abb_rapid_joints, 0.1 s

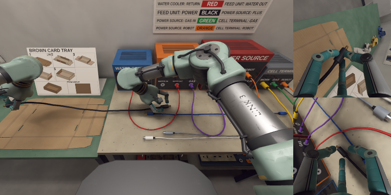R joints 99 -3 -118 79 135 -127 23, 524 -78 65, 12 -63 -76, -14 75 -65, 36, tips 0 -26 147, 23 13 146, -23 13 147. L joints 97 63 -103 92 107 -138 -6, 474 595 127, -8 71 -70, -8 70 71, 16, tips 0 13 145, 16 -8 146, -15 -9 146. Torso joints 340. Base. Head 0 45. Camera 108 3 528, 71 0 -71, 0 -100 0
T_ROB_R: MoveAbsJ [99.4,-3.2,-118.0,78.9,134.8,-126.7,22.8], vmax, fine, tool0;
T_ROB_R: g_MoveTo 35.9;
T_ROB_R: Set_thumb [0.0,-25.8,146.7];
T_ROB_R: Set_index [22.8,12.7,146.5];
T_ROB_R: Set_middle [-22.5,13.0,146.7];
T_ROB_L: MoveAbsJ [96.9,63.1,-103.3,91.8,107.5,-138.5,-6.0], vmax, fine, tool0;
T_ROB_L: g_MoveTo 16.1;
T_ROB_L: Set_thumb [0.0,13.1,144.8];
T_ROB_L: Set_index [15.5,-8.4,146.1];
T_ROB_L: Set_middle [-15.1,-8.7,145.8];
Set_torso [340.4];
Set_base [0.0,0.0,0.0];
Set_head [-0.1,44.7];

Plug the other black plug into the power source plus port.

T_ROB_R: MoveAbsJ [97.3,-2.6,-117.3,76.4,132.5,-127.2,21.0], vmax, fine, tool0;
T_ROB_R: g_MoveTo 27.6;
T_ROB_R: Set_thumb [0.0,-21.8,144.7];
T_ROB_R: Set_index [17.8,10.7,144.5];
T_ROB_R: Set_middle [-17.5,10.0,144.7];
T_ROB_L: MoveAbsJ [96.8,63.0,-103.3,91.7,107.4,-138.4,-6.0], vmax, fine, tool0;
T_ROB_L: g_MoveTo 0.6;
T_ROB_L: Set_thumb [0.0,11.9,144.5];
T_ROB_L: Set_index [-5.3,-4.0,135.1];
T_ROB_L: Set_middle [4.0,-4.4,136.6];
Set_base [0.0,0.2,0.0];
